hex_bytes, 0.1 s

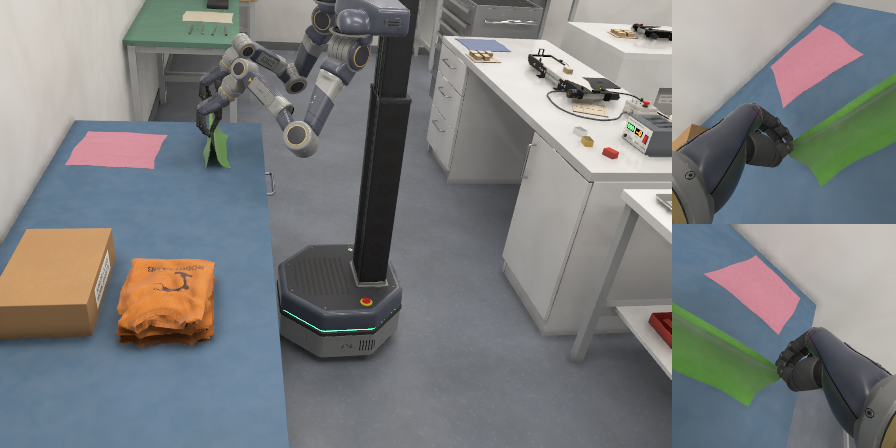R -389 797 2096, 0 100 0, -99 0 -14, 0, tips 14 47 121, 21 55 125, 4 54 124, -13 51 122, -28 52 109. L -352 799 1853, 1 100 0, 99 -1 14, 0, tips 17 -44 123, 22 -57 126, 5 -51 124, -12 -50 122, -28 -51 109. Base. Camera 1727, 4 52 85, 100 -7 0

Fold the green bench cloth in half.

7FF85078F800800800FFF8008008008008008008008008008008008008008008008027AA791800800800FFF800800800800800800800800800800800800800800800800800800
